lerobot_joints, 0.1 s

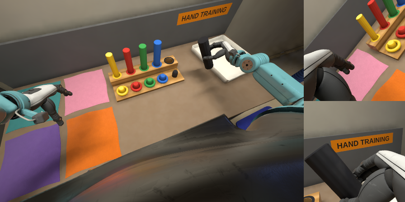R joints -20 55 20 101 60 -21 51, 481 -493 990, 60 48 -64, 73 -66 20, 38, tips 16 20 124, 21 72 125, 4 73 126. L joints 38 51 -36 139 42 -91 46, 399 197 1032, 0 0 -100, -97 26 0, 96, tips 15 12 123, 21 -106 124, 4 -106 125. Torso joints 371. Base. Head -22 61. Camera 109 -25 1409, 45 -18 -87, -38 -93 0
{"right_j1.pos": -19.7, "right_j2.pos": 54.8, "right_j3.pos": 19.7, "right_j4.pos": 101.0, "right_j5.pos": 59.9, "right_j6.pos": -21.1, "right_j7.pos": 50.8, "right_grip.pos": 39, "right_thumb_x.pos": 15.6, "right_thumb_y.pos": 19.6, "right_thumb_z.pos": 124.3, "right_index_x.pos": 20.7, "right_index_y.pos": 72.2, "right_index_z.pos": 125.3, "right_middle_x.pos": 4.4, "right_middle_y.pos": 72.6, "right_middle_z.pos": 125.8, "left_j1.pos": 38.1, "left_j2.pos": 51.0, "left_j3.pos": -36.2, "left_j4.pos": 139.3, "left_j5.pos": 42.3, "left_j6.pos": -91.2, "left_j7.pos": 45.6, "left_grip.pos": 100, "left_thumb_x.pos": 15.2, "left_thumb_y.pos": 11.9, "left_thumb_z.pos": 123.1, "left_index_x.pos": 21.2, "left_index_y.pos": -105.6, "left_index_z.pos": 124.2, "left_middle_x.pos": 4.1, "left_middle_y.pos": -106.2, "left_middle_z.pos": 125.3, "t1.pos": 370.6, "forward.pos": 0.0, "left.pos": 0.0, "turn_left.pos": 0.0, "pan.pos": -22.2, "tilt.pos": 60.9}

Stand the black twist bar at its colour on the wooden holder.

{"right_j1.pos": -11.1, "right_j2.pos": 45.4, "right_j3.pos": 17.0, "right_j4.pos": 101.3, "right_j5.pos": 51.1, "right_j6.pos": -23.7, "right_j7.pos": 56.4, "right_grip.pos": 24, "right_thumb_x.pos": 18.3, "right_thumb_y.pos": 50.2, "right_thumb_z.pos": 115.0, "right_index_x.pos": 20.8, "right_index_y.pos": 51.6, "right_index_z.pos": 119.2, "right_middle_x.pos": 4.8, "right_middle_y.pos": 60.8, "right_middle_z.pos": 122.2, "left_j1.pos": 38.0, "left_j2.pos": 51.1, "left_j3.pos": -36.1, "left_j4.pos": 139.4, "left_j5.pos": 42.3, "left_j6.pos": -91.1, "left_j7.pos": 45.6, "left_grip.pos": 100, "left_thumb_x.pos": 15.1, "left_thumb_y.pos": 11.9, "left_thumb_z.pos": 123.1, "left_index_x.pos": 21.2, "left_index_y.pos": -105.6, "left_index_z.pos": 124.3, "left_middle_x.pos": 4.1, "left_middle_y.pos": -106.1, "left_middle_z.pos": 125.3, "t1.pos": 370.7, "forward.pos": 0.0, "left.pos": 0.0, "turn_left.pos": 0.0, "pan.pos": -22.2, "tilt.pos": 60.9}
